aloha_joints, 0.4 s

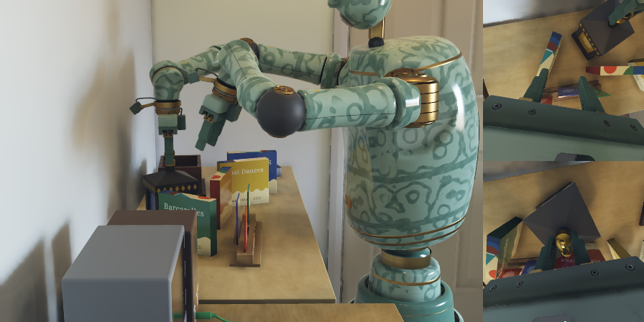R joints 115 18 -112 69 -100 95 -162, 604 -124 941, -1 0 -100, 0 -100 0, 26. L joints 99 27 -74 111 -142 112 17, 511 47 1016, 35 -18 -92, -47 -88 -1, 51. Torso joints 256. Base. Camera 554 1550 1310, -8 -97 -22, -100 8 0
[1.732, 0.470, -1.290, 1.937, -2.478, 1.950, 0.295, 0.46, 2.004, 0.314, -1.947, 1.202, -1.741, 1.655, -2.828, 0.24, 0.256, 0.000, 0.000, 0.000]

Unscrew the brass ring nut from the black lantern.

[1.732, 0.470, -1.290, 1.937, -2.478, 1.950, 0.295, 0.46, 1.988, 0.324, -1.919, 1.211, -1.769, 1.666, -2.173, 0.36, 0.256, 0.000, 0.000, 0.000]
